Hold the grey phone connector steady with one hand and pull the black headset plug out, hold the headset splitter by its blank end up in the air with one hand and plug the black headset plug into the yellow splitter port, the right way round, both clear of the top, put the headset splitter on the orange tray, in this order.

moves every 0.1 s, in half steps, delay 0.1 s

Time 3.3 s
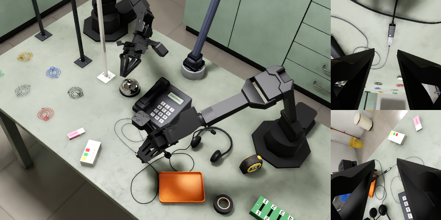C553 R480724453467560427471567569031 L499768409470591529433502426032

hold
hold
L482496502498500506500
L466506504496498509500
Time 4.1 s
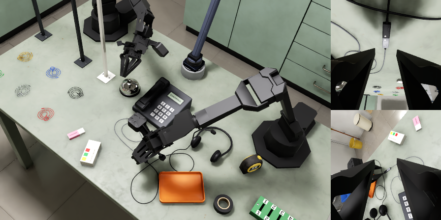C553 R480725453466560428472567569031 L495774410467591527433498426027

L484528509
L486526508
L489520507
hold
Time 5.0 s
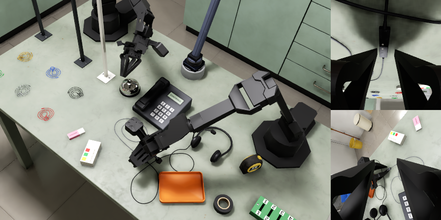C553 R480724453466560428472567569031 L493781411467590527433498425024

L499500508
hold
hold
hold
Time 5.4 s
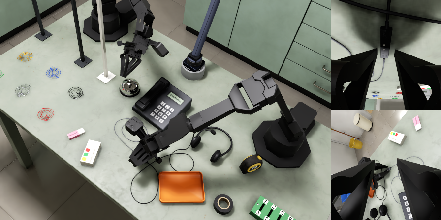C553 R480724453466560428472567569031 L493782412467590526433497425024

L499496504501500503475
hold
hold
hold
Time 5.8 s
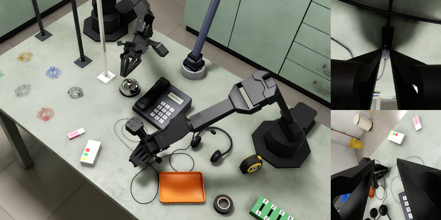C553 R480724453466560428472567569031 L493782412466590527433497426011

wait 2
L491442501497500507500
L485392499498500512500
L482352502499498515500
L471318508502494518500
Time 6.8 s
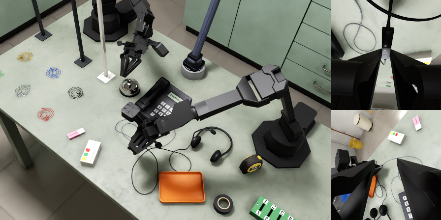C553 R480724453466560428472567569031 L489761416462588530444504417011

L435404570550442508500
L434404569554442510500
L437402570557442507500
L440400569558444505500
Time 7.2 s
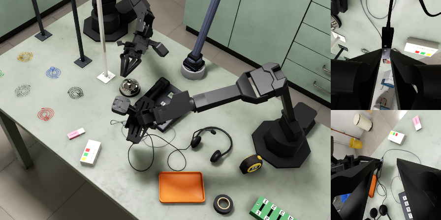C553 R480724453466560428472567569031 L481751426451578538473528408011

L445400567559448503500
L450402565559452503500
L457408557555458501500
L465416549549466501500
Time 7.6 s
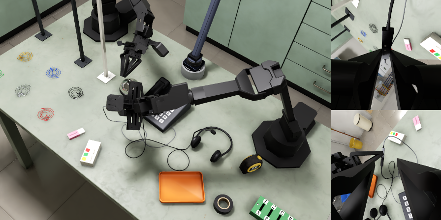C553 R480724453466560428472567569031 L473741436441567545501557418011

L473426539540474502500
L478436530528480504500
L484448520519488505500
hold
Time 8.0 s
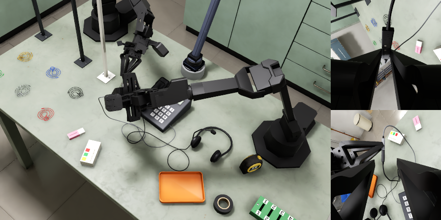C553 R480725453466560428472567569031 L470735441436559549515572433011

hold
hold
R498498476496504494500
R493510455493508491495
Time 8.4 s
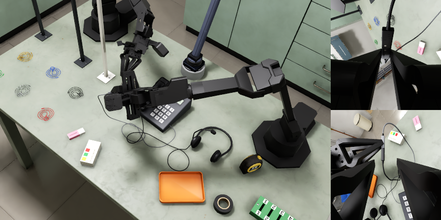C553 R480725453466560428472567569031 L469734442435558550516574435011

R490518441493508489500
R486520441493506491494
R487516448494504493500
R486512456
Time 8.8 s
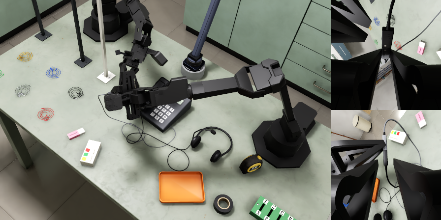C553 R479729446466561428477569569022 L469734442435557550516574435011

R490502469
L497470503
hold
hold
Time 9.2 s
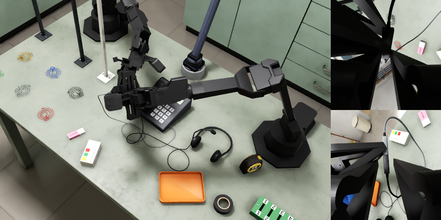C553 R477732442466561428478569569021 L469734442435557550516574435011

R498484493494500498478
hold
hold
hold
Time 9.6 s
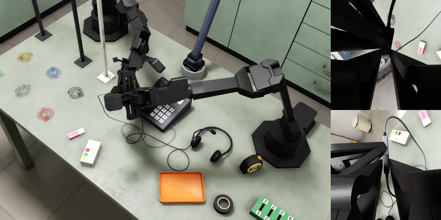C553 R477733442466561428479569569007 L469734442435557550516574435011

R500482494
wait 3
R515478499495496496500 L496462499499498508500
R530476505494494493500 L495456490500496511500
R544478508495492492500 L495454485
R557480513495490490500 L493454480500494511500
R567482515496488488500 L491454478500492511500
R573482517496486488500 L490454475
R571482516
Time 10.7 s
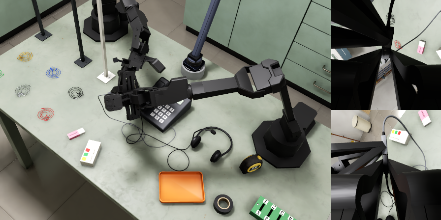C553 R478733442467561428479569569006 L469734441435558549516574435011

hold
hold
R504476501
R504476501
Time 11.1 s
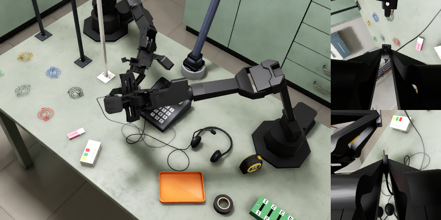C553 R486734443473563427478570568006 L468733439433557548517574435011

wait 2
L505478491490506509500
L515494484478514509500
L526500471462524511500
R504472501 L536502460450532513500
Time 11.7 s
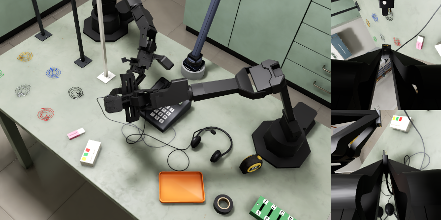C553 R486734443473563427478570568006 L469734438433558547514572432011

R506452500493496491500 L542506452445540516500
R512430502491494484500 L546510447443544515500
R523410502491488478500 L548512445441548514500
R531392503490484471500 L551512444442548512500
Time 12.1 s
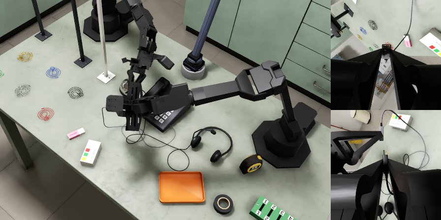C553 R487734444475564428478569569006 L474742432441568543495550414011

R543374505487480465500 L551512444445552511500
R553366507487476461500 L553510443445554509500
R557358508485474460500 L556508442448556508500
R556352510483472460500 L558514443451556505500
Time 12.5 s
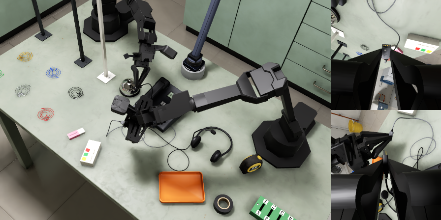C553 R493727444491568427481571568006 L481752424451579536468522408011

R550352515482474463500 L557534445456554503500
R542354518481476465500 L551558449462548499500
R535360520480480469500 L538574461473536498500
R529366519478482473500 L522582474
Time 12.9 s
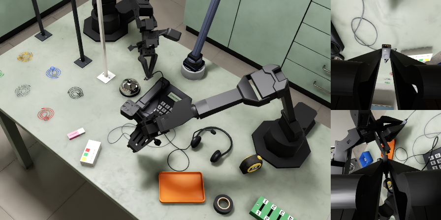C553 R502714444512566426484575564006 L490762415462588530441501420011

R523376519479486477500 L511584487
R516384519480488480500 L503572493
R513394518481490482500 L500558496
R506402517482492485500 L498544495
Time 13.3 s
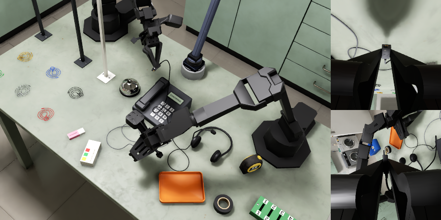C553 R507705446525561425486579559006 L493775413465590527433497425011

R501412515 L500528496
hold
hold
hold
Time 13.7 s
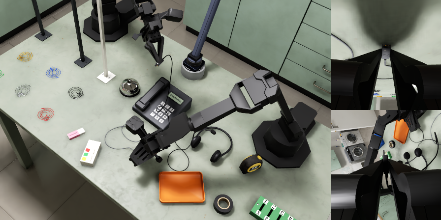C553 R509701446530558424487581557006 L493781412465590527434497425011

L499498497
R493434514488500493500
hold
L499500497
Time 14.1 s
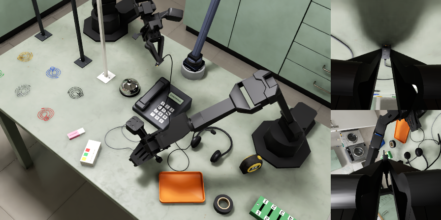C553 R509700446531558424487581557006 L493781412465590527434497425011

L499502497499500502515
hold
hold
hold
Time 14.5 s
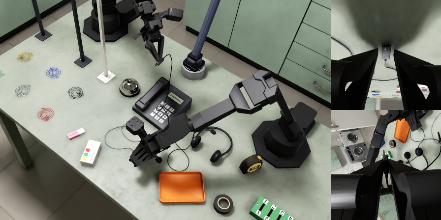C553 R509700446531558424487581557006 L493782412465590527433497426026

L499494497
L496456494499498504500
L494410487497496507506
L490404486494486500500
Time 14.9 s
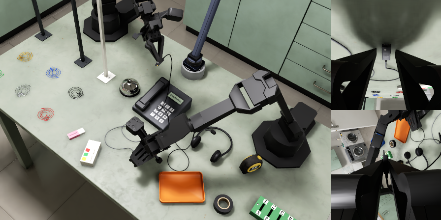C553 R509700446531558424487581557006 L493782412466590527433497426026

L480414486490472492509
L470440489487456489500
L461464496483448487507
L454480498480444490500
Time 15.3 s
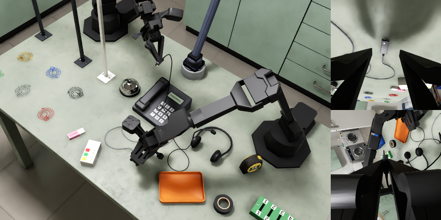C553 R509700446531558424487581557006 L493777410471593520444501417039

L449494498479442494507
L447498499477440498500
L445496499477438504507
L442490502479438511500
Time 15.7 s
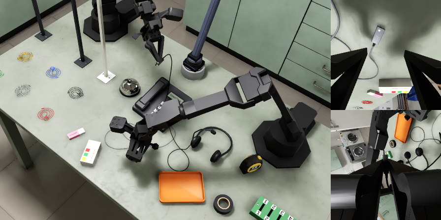C553 R509700446531558424487581557006 L487776410473596501475494403053

L439484503478438518506
L436478506478438526500
L434472510480438531500
L430466515482440538500
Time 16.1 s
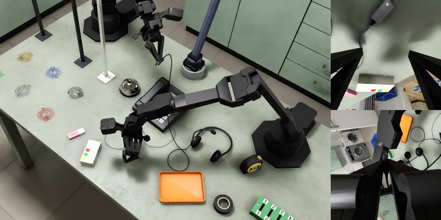C553 R509700446531558424487581557006 L479777409471594480512483402065

L429460518481442544500
L430454523485444550500
L429450529488446555500
L430444533490450560500
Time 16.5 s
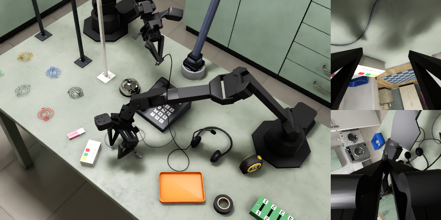C553 R509700446531558424487581557006 L470774411463584461549482415065

L432440539493454564500
L440440541496460562500
L447444540498468557500
L455458530498478546500
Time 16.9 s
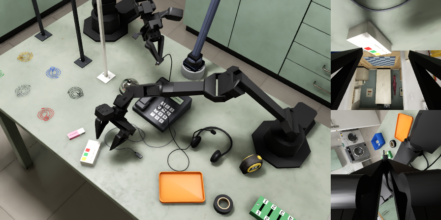C553 R509700446531558424488581557006 L461769416452570446574499433065

L461476518498488533500
L472484507499494521500
hold
L486480503
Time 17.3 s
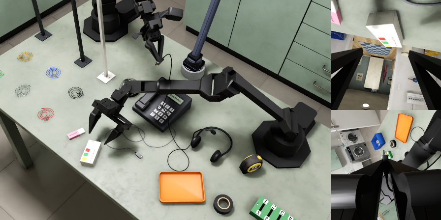C553 R509700446531557424488581557006 L455767420446560441580513441065

hold
L490478503
L484490496498498506500
L477508487495496507500
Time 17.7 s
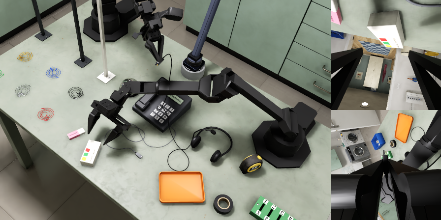C553 R509700446531557424488581557006 L455767420446559441580514441065

L474522479495494507500
L475528476496494505500
L477526476
L478520479
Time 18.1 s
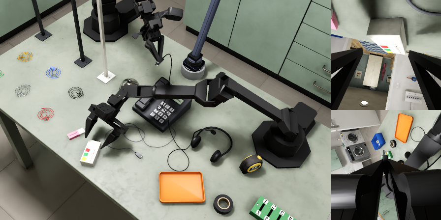C553 R509700446531557424488581557006 L452773418446558439581514443065

L482508485
hold
hold
hold
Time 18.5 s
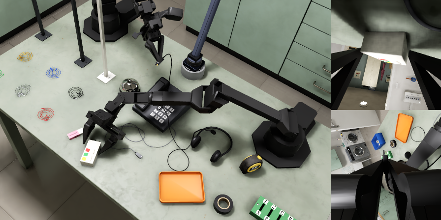C553 R509700446531557424488582557006 L450778416447558438581513443065

L494480493500496504500
L495480490500494504460
L495482490500494504460
L495480492499496504460
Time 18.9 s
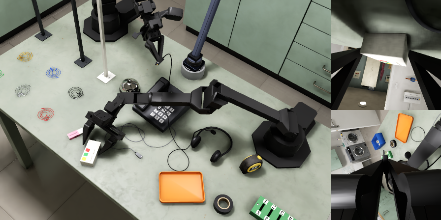C553 R509700446531557424488582557006 L450778416448558437582514444064

L496480494499498504460
L495480496499500504490
L495478496500500504490
L495478496500500504490
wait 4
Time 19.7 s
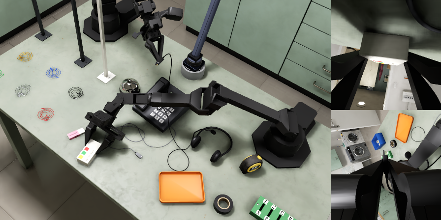C553 R509700446531557424488582556006 L450779415449558437583513445045

L493424495501500509500
L494376493
L511364483506504496500
L528364470513510482500
L550382459521520467500
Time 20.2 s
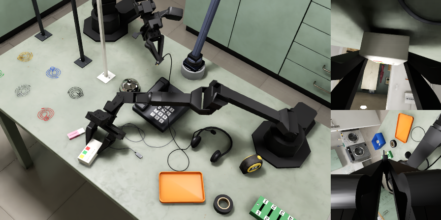C553 R509699446531557424488582556006 L452776415452562438582508444045

L568414455528526455500
L585440461533534451500
L596448472539538453500
L601442487544544461500
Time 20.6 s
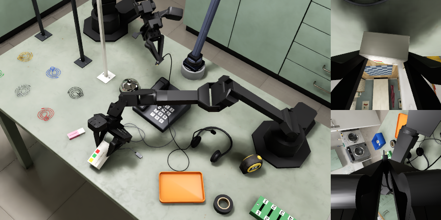C553 R509699446531557424488582556006 L463774409466582455572492431045

L604436496548548469500
L606434508551552477500
L606428518555552484500
L607418529559554496500
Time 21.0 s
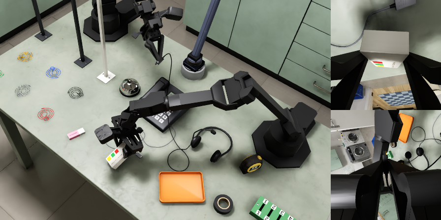C553 R509699446531557424488582556006 L480773409479597486548498412045

L601404538560552510500
L597390543560550522500
L592380545558548534500
L585374547556544544500
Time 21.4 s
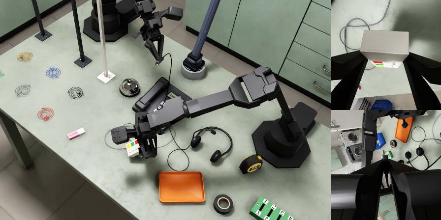C553 R509699446531557424488582556006 L496767415482595524520527406045

L577368544554540555500
L571364539548532565500
L566362535544524572500
L560362527537516578500
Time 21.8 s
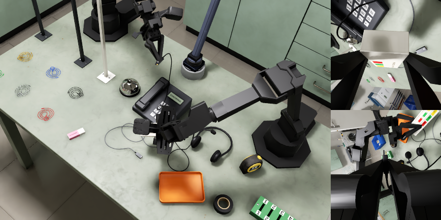C553 R509699446531557424488582556006 L508753421470578555488554417045

R494450511 L555364518531508582500
R500482496492492493500 L552368509524500584500
R508514479495486492500 L547374500518494584500
R508532467495482490500 L542386496510490576500
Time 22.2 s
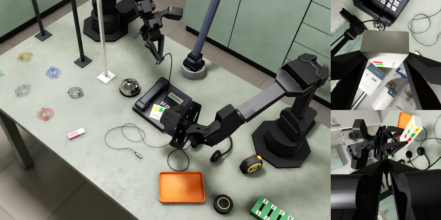C553 R510699446533556424487583555006 L517738424448550569460557428045

R507542460494482487500 L537400493505486566500
R501532462494486487500 L531416490503486555500
R495518468492492488500 L524432492502488541500
R495506479 L517448494500490528500
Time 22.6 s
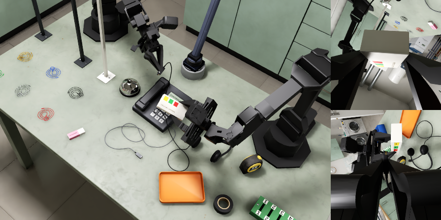C553 R511705441543552427485584552006 L521727423431528567447545428045

hold
R498494495498500495500
L506472502498498510500
L506472502
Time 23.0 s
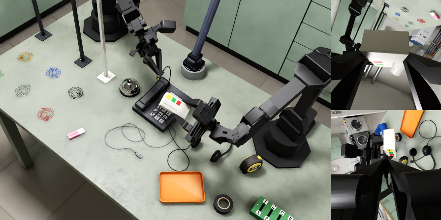C553 R511707439545550426487586550006 L522724422428523565447542427045

hold
hold
R511492493500496500500
R523494489502492501500
R533496487506490502500
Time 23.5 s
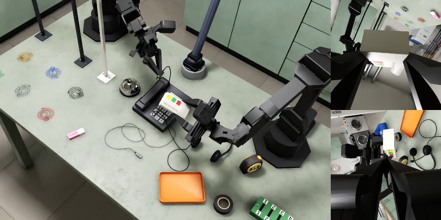C553 R511707438546550427487585551006 L522724422428522565447542427045

R537496486506488502500
R537498486506488502500
R533500487506490502500
R530498488506490502500
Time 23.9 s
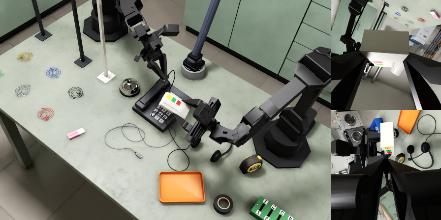C553 R515710436549555432482583554006 L522724422428522565447542427045

R529498490506490500500
R527496491506492500500
R524494492504492500500
R519490494
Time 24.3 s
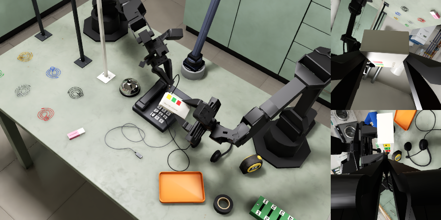C553 R519712434551559437478579557006 L522724422428522565447542427045

hold
hold
hold
R499482502498502499500 L505474508500500506500
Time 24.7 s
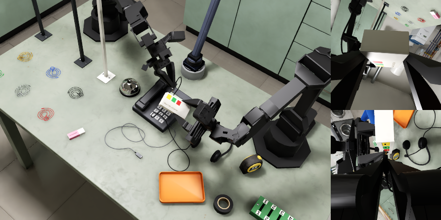C553 R521714433552561440476578558006 L522724422428522565447542427045

R497486503500504500500 L506474513503502503500
R495486502 L505474515
hold
hold
